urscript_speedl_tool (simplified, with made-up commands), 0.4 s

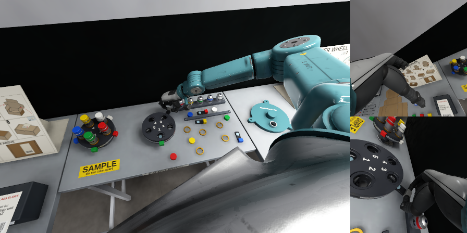R -28 531 428, -2 100 -1, -92 -2 38, 7, tips 18 31 107, 18 61 108, 6 45 62. L -509 60 90, 0 100 0, 52 0 -86, 96, tips 15 12 123, 21 -106 124, 4 -106 125. Base. Head -31 54. Camera 588, 0 81 59, 100 0 0

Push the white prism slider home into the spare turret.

right: speedl(in_tool([0.027, -0.002, 0.001, 0.00, 0.00, 0.00]), a=5)
right: rq_move(255)
right: set_thumb([0.000, 0.000, 0.000])
right: set_index([0.000, 0.000, 0.000])
right: set_middle([0.000, 0.000, 0.000])
left: speedl(in_tool([0.000, 0.000, 0.000, 0.00, 0.00, 0.00]), a=5)
left: rq_move(0)
left: set_thumb([0.000, 0.000, 0.000])
left: set_index([0.000, 0.000, 0.000])
left: set_middle([0.000, 0.000, 0.000])
set_base([0.000, 0.000, 0.000])
set_head([0.00, 0.00])
